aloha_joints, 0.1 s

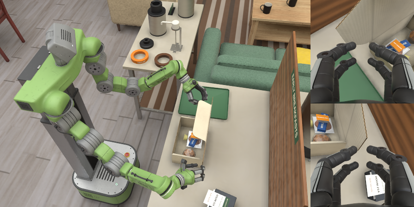R joints 20 51 -2 67 92 -113 38, 741 -218 209, 48 70 -54, 87 -28 41, 17, tips 19 -17 145, 18 16 145, -18 16 145, -18 -16 145. L joints 16 6 52 68 65 -101 75, 688 226 197, 69 -38 -61, -57 -81 -15, 24, tips 19 20 147, 18 -20 147, -18 -20 146, -18 20 147. Torso joints 605. Base. Camera 771 -825 1477, -21 59 -78, 97 25 -7
[0.281, 0.106, 0.903, 1.181, 1.139, -1.766, 1.310, 0.19, 0.019, 0.020, 0.147, 0.018, -0.020, 0.147, -0.018, -0.020, 0.146, -0.018, 0.020, 0.147, 0.346, 0.896, -0.037, 1.170, 1.604, -1.970, 0.655, 0.14, 0.019, -0.017, 0.145, 0.018, 0.016, 0.145, -0.018, 0.016, 0.145, -0.018, -0.016, 0.145, 0.605, 0.000, 0.000, 0.000]

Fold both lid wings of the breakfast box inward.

[0.373, 0.424, 0.751, 0.896, 1.353, -1.856, 0.997, 0.19, 0.019, 0.020, 0.146, 0.018, -0.020, 0.147, -0.018, -0.020, 0.146, -0.018, 0.020, 0.147, 0.331, 0.994, -0.051, 1.042, 1.551, -2.013, 0.763, 0.19, 0.019, -0.020, 0.147, 0.018, 0.020, 0.147, -0.018, 0.020, 0.147, -0.018, -0.020, 0.147, 0.605, 0.000, 0.000, 0.000]
